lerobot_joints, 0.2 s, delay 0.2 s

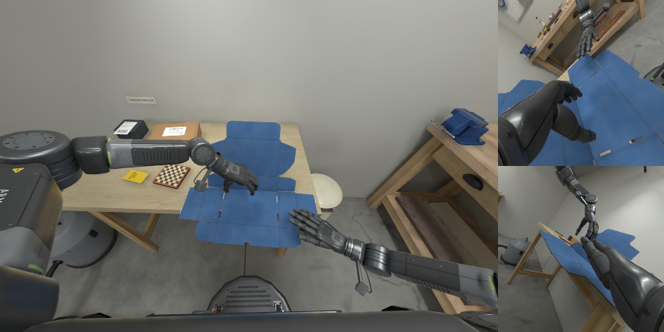R joints 17 72 -77 104 30 39 13, 282 -199 859, 33 62 -71, 41 59 70, 29, tips 56 104 74, 27 143 97, 4 154 102, -18 145 97, -39 121 88. L joints 87 33 -108 99 106 -38 -43, 415 25 959, 8 -1 -100, 9 100 0, 80, tips 15 1 125, 21 -94 126, 4 -95 125, -13 -95 122, -28 -96 107. Torso joints 390. Base. Head -1 48. Camera 71 -4 1480, 67 -1 -74, -2 -100 0
{"right_j1.pos": 16.8, "right_j2.pos": 71.7, "right_j3.pos": -77.5, "right_j4.pos": 103.8, "right_j5.pos": 30.4, "right_j6.pos": 38.8, "right_j7.pos": 13.1, "right_grip.pos": 31, "right_thumb_x.pos": 55.7, "right_thumb_y.pos": 103.9, "right_thumb_z.pos": 74.3, "right_index_x.pos": 27.0, "right_index_y.pos": 143.2, "right_index_z.pos": 97.3, "right_middle_x.pos": 4.5, "right_middle_y.pos": 153.6, "right_middle_z.pos": 101.8, "right_ring_x.pos": -17.8, "right_ring_y.pos": 144.6, "right_ring_z.pos": 97.3, "right_little_x.pos": -39.4, "right_little_y.pos": 120.6, "right_little_z.pos": 88.2, "left_j1.pos": 87.4, "left_j2.pos": 33.4, "left_j3.pos": -107.6, "left_j4.pos": 99.3, "left_j5.pos": 106.2, "left_j6.pos": -38.3, "left_j7.pos": -42.6, "left_grip.pos": 83, "left_thumb_x.pos": 15.2, "left_thumb_y.pos": 0.7, "left_thumb_z.pos": 124.8, "left_index_x.pos": 21.0, "left_index_y.pos": -94.2, "left_index_z.pos": 125.7, "left_middle_x.pos": 4.1, "left_middle_y.pos": -94.6, "left_middle_z.pos": 125.5, "left_ring_x.pos": -12.7, "left_ring_y.pos": -95.0, "left_ring_z.pos": 121.7, "left_little_x.pos": -27.7, "left_little_y.pos": -96.0, "left_little_z.pos": 106.6, "t1.pos": 389.9, "forward.pos": 0.0, "left.pos": 0.0, "turn_left.pos": 0.0, "pan.pos": -1.0, "tilt.pos": 48.0}

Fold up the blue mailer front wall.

{"right_j1.pos": 1.4, "right_j2.pos": 64.7, "right_j3.pos": -76.7, "right_j4.pos": 103.4, "right_j5.pos": 35.4, "right_j6.pos": 48.6, "right_j7.pos": -9.2, "right_grip.pos": 31, "right_thumb_x.pos": 55.7, "right_thumb_y.pos": 104.0, "right_thumb_z.pos": 74.2, "right_index_x.pos": 27.2, "right_index_y.pos": 142.4, "right_index_z.pos": 98.0, "right_middle_x.pos": 4.4, "right_middle_y.pos": 153.6, "right_middle_z.pos": 101.9, "right_ring_x.pos": -17.8, "right_ring_y.pos": 144.5, "right_ring_z.pos": 97.9, "right_little_x.pos": -40.0, "right_little_y.pos": 122.8, "right_little_z.pos": 85.2, "left_j1.pos": 78.3, "left_j2.pos": 29.9, "left_j3.pos": -109.2, "left_j4.pos": 91.9, "left_j5.pos": 103.1, "left_j6.pos": -33.1, "left_j7.pos": -48.1, "left_grip.pos": 84, "left_thumb_x.pos": 15.3, "left_thumb_y.pos": 1.0, "left_thumb_z.pos": 124.8, "left_index_x.pos": 20.9, "left_index_y.pos": -94.4, "left_index_z.pos": 125.6, "left_middle_x.pos": 4.1, "left_middle_y.pos": -93.9, "left_middle_z.pos": 125.5, "left_ring_x.pos": -12.7, "left_ring_y.pos": -94.7, "left_ring_z.pos": 121.7, "left_little_x.pos": -27.6, "left_little_y.pos": -96.0, "left_little_z.pos": 106.9, "t1.pos": 390.2, "forward.pos": 0.0, "left.pos": 0.0, "turn_left.pos": 0.0, "pan.pos": -1.0, "tilt.pos": 47.9}
